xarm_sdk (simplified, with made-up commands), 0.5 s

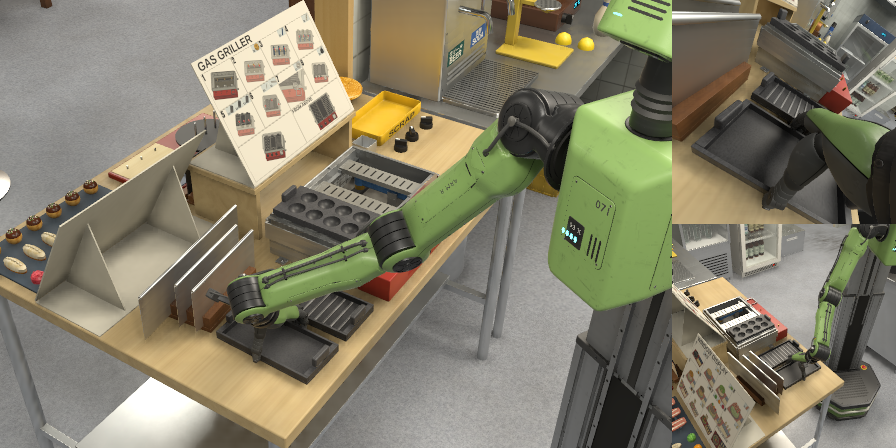R 380 -495 832, 8 -4 -100, -87 -48 -5, 96, tips 15 -3 124, 21 115 118, 4 115 119, -13 115 116. Base. Camera 824 604 2008, -38 -71 -60, -88 47 0
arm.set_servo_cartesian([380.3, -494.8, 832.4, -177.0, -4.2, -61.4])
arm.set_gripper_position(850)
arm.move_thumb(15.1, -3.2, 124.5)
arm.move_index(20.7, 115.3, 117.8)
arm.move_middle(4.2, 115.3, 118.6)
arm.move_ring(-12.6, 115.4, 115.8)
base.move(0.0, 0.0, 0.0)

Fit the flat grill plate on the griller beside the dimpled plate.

arm.set_servo_cartesian([379.9, -494.6, 841.0, -177.2, -4.3, -61.3])
arm.set_gripper_position(785)
arm.move_thumb(16.2, 36.0, 124.2)
arm.move_index(20.0, 93.3, 123.9)
arm.move_middle(4.2, 106.2, 120.6)
arm.move_ring(-12.6, 112.5, 116.9)
